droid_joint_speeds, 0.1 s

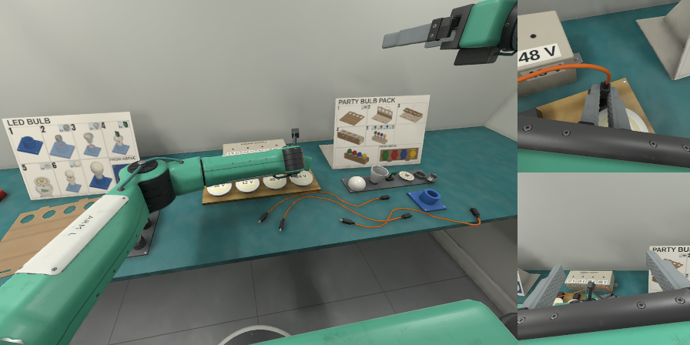R joints 70 76 -17 129 -102 73 38, 499 -356 486, 93 26 -27, 25 -97 -6, 110. L joints 80 -6 -93 74 -146 57 -113, 685 -254 66, 68 -38 -62, -50 -87 -1, 11. Torso joints 543. Base. Camera 137 -15 540, 73 -11 -68, -15 -99 0

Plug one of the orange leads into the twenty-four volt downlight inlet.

[0.00, 0.00, 0.00, -0.01, 0.00, 0.00, -0.01, 0.00, -0.06, -0.02, -0.04, -0.07, -0.05, -0.06, 0.02, 1.00, -0.001, 0.000, 0.000, 0.00]
